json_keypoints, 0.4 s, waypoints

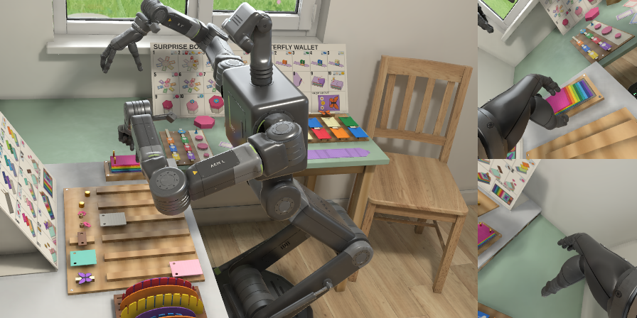R 368 -430 254, 0 0 -100, 100 0 0, 96, tips 15 -12 123, 21 106 124, 4 106 125, -13 107 122, -28 104 102. L 373 -155 85, 1 -1 -100, 6 100 -1, 55, tips 16 -14 124, 24 -84 126, 6 -84 125, -10 -40 65, -22 -39 59. Base. Camera 711 1493 1060, -33 -80 -50, -94 33 10
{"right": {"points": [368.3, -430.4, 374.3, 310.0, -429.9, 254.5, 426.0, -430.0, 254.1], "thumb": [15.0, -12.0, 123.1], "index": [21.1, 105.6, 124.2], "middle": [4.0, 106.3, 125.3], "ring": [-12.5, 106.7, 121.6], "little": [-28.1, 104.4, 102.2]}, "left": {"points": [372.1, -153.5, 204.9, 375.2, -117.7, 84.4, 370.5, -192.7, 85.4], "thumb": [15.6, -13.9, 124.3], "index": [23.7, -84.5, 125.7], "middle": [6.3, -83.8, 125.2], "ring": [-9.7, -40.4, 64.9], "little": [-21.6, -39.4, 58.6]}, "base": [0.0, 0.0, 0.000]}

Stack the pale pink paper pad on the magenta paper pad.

{"right": {"points": [368.2, -429.4, 374.8, 310.0, -429.2, 254.9, 426.0, -429.3, 254.7]}, "left": {"points": [355.3, -5.1, 197.3, 357.9, 35.4, 77.0, 352.2, -47.4, 77.6], "thumb": [15.2, -8.7, 124.5], "index": [23.7, -85.8, 125.6], "middle": [6.3, -85.7, 125.6], "ring": [-10.2, -40.4, 66.1], "little": [-21.4, -38.6, 58.7]}, "base": [-0.1, 0.1, 0.000]}
